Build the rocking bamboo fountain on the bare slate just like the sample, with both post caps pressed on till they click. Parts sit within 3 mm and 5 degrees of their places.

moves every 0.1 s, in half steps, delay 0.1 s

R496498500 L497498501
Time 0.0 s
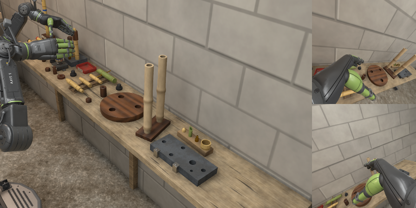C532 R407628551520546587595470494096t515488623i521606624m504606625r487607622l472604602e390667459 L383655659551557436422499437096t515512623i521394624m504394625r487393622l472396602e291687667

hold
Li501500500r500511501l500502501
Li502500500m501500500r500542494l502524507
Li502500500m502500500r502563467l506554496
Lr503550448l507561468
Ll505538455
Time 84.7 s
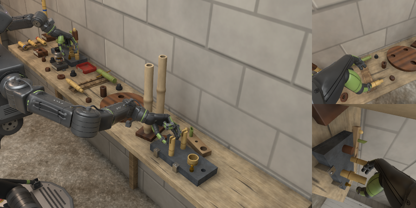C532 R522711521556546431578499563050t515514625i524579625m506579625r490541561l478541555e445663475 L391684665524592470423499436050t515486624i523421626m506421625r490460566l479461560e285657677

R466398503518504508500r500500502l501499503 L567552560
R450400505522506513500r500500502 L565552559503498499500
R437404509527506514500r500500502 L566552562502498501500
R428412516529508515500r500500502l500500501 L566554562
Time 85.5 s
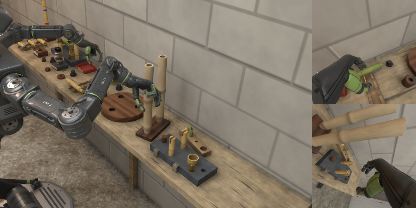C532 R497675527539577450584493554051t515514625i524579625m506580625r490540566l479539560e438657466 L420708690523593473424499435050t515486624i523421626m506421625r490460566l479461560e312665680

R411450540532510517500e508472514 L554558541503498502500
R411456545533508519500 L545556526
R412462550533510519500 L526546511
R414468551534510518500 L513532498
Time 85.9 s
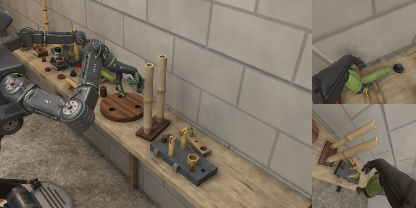C532 R478666537526591468588491547051t515514625i524579625m506580625r490540566l479539560e439652469 L432721698521594474424499435050t515486624i523421626m506421625r490460566l479461560e327670677

R416474555535510519500 L504516498
R423480556534508518500 L499504497
R428486559534508518500 L498498499
R432492560533508519500e509478524
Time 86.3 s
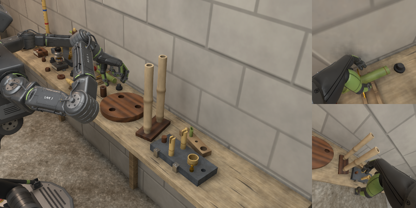C532 R460661550513599491591491540051t515514625i524579625m506580625r490540566l479539560e442647474 L433725697522594474424500435050t515486624i523421626m506421625r490460566l479461560e329673677

R438496561534508520500
R445498558534510518500
R452504558534510518500
R460508555534508518500
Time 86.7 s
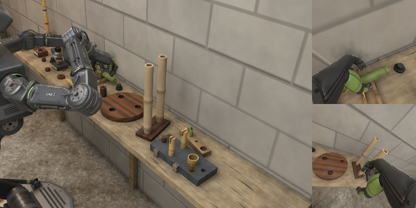C532 R447661564500599516595495532051t515514625i524579625m506580625r490540566l479539560e444643479 L433725698522594474424500435050t515486624i523421626m506421625r490460566l479461560e329673677

R470508550532506517500
R480508537527506514500
R487506525520504509500
R494502515515504506500
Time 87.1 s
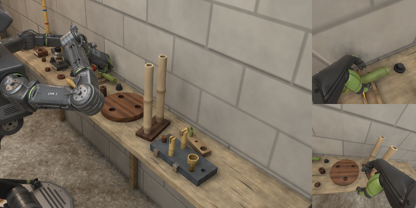C532 R442663574491593536596499527051t515514625i524579625m506580625r490540566l479539560e446644482 L433725698522594474424500435050t515486624i523421626m506421625r490460566l479461560e329673677

R497500505
hold
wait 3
L497498501
hold
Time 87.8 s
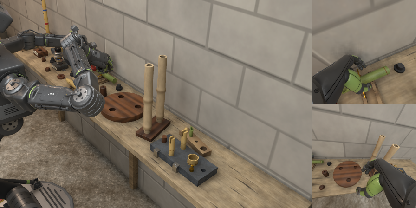C532 R441663576489591541597500525051t515514625i524579625m506580625r490540566l479539560e446645481 L433725698522594474424500435050t515486624i523421626m506421625r490460566l479461560e329673677

hold
hold
L500510496502500501500t500495500i500505500m500505500
L502522492501502503500
L504528489t500495500i500506500m500505500
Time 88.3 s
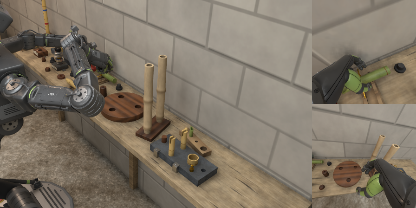C532 R441663576489591541597500525051t515514625i524579625m506580625r490540566l479539560e446645481 L433726698522594475424500435048t515485624i523422626m506422625r490460566l479461560e329673676

L506528490t500496500i500506500m500505500
L504520493t500496500i500506500m500505500
L500512496t500496500i500506500m500505500
Lt500496500i500506500m500505500
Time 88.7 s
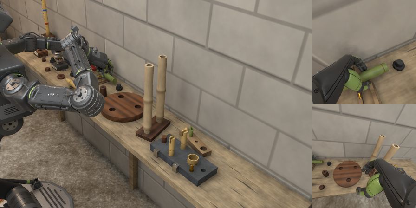C532 R441663576489591541597500525051t515514625i524579625m506580625r490540566l479539560e446645481 L434732696520594474424499435035t515479625i523430626m506429625r490460566l479461560e331676675

Lt500495500i500501500m500505500
Lt500500499m500505500
Lt500495499i500505499m500501499
Lt501486497i499509498m500505498r500500498l500500498
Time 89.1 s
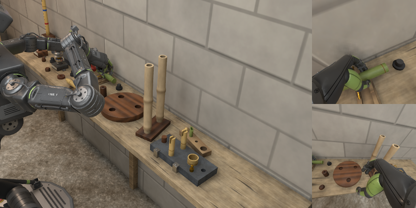C532 R441663576489591541597500525051t515514625i524579625m506580625r490540566l479539560e446645481 L434732696521594474424499435029t515477625i523432626m506433626r490460566l479461560e331676675

Lt502477494i499512496m500508496r500500497l501500497
Lt502476493i498512496m499510496
Li498513496m499510496r500500497l501499497
Lr500500497
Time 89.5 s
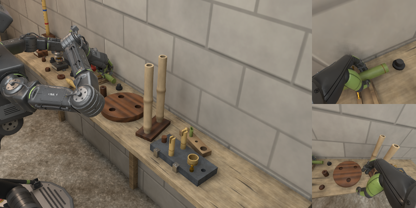C532 R441663576489591541597500525051t515514625i524579625m506580625r490540566l479539560e446645481 L434732696520594474424499435026t515475624i524434625m506434625r490460563l479461557e331676675

Ll500500498
L498494499r500500497l500500498
L498476499
L497452498r500499497l500499498e499476506
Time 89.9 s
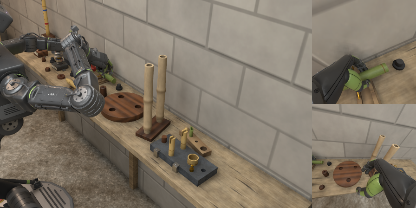C532 R441663576489591541597500525051t515514625i524579625m506580625r490540566l479539560e446645481 L434732696520594474424499435026t515475624i523434625m506434625r491460560l479460554e331676675

L492428493500508500500e490464508
L487414487503518499500e485464510
L479408481503528499500r499499499l500499498e476468509
L473410475504536498500e478466510
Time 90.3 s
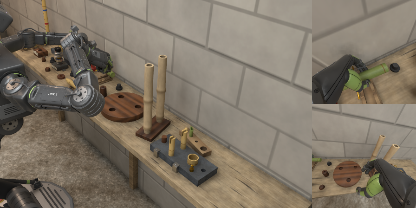C532 R441663576489591541597500526051t515514625i524579625m506580625r490540566l479539560e446645481 L433719694519595474420500440026t515475624i523434625m506434625r491459557l479459552e328670677

L469418470504538498500e474474508
L465424465504538498500r500499499
L463432464504538498500
L463438464504538498500
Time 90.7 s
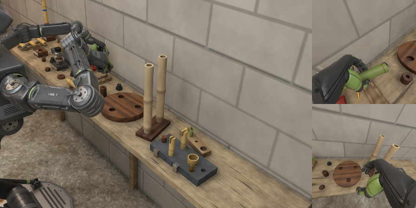C532 R441663576489591541597500525051t515514625i524579625m506580625r490540566l479539560e446645481 L426702688513595472407502463026t515475624i523434625m506434625r490458556l478458551e322664679

L461444463504540500500
L461448463504540500500
L462452461504538498500
L462456461504538498500
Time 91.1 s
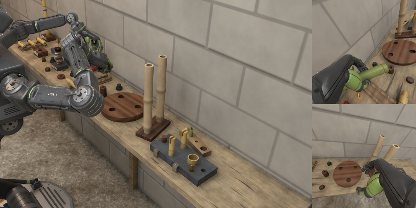C532 R441663576489591541597500525051t515514625i524579625m506580625r490540566l479539560e446645481 L417689680505596473400504495026t515475624i523434625m506434625r490458556l478458551e317661680

L460460462503538499500e488488500
L461462463503538499500e493484500
L464466463504538498500
L464468463504538498500
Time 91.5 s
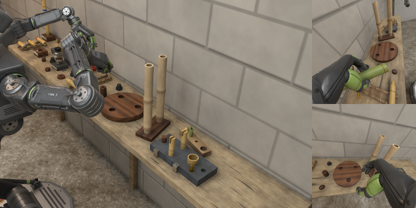C532 R441663576489591541597500526051t515514625i524579625m506580625r490540566l479539560e446645481 L409682673500597475402505520026t515475624i523434625m506434625r490458556l478458551e316659680

L464474463504538500500
L464472463505538499500
L464474463504538498500
L465478465503538499500
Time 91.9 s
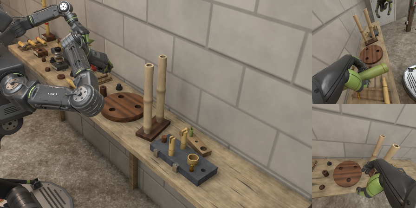C532 R441663576489591541597500526051t515514625i524579625m506580625r490540566l479539560e446645481 L402676665495598480412505547026t515475624i523434625m506434625r490458556l478458551e315658680

L467480466504538500500
L468482467505538499500
L469484466504538498500
L468486467503538499500e508490498
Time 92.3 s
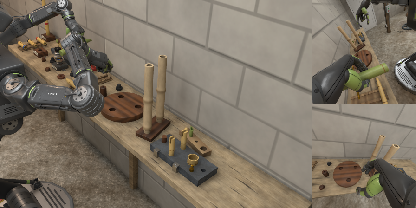C532 R441663576489591541597500525051t515514625i524579625m506580625r490540566l479539560e446645481 L395672658491598485429504570026t515475624i523434625m506434625r490458556l478458551e316657680

Re498498499 L470488468503538499500
L472488472504538498500
L474490473504538498500
L475494471505538499500
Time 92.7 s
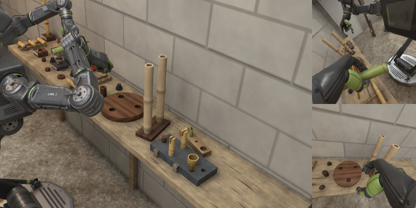C532 R441663576489591541597500525051t515514625i524579625m506580625r490540566l479539560e446645481 L388669652489599491452503587026t515475624i523434625m506434625r490458556l478458551e318655679

L475494471505538499500
R498498499 L478496475504538498500
L478498478503538499500
L480498479504536500500
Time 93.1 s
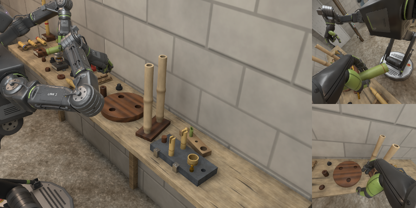C532 R441663576489591541597500525051t515514625i524579625m506580625r490540566l479539560e446645481 L383669647489599498478500598026t515475624i523434625m506434625r490458556l478458551e322655679

L482498480505536499500
L483500481504538498500e512484495
L486502485504538498500e512480495
L488502486504538498500e510474494
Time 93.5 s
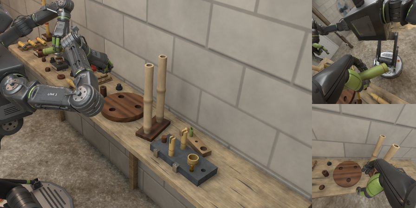C532 R441664576489591541597500525051t515514625i524579625m506580625r490540566l479539560e446645481 L380669643490599504506497600026t515475624i523434625m506434625r490458556l478458551e325654678

L491504488505538499500e509468493
L492504490505536499500e507464492
L492502493504534498500e509472493
L495502497503530499500e509476493
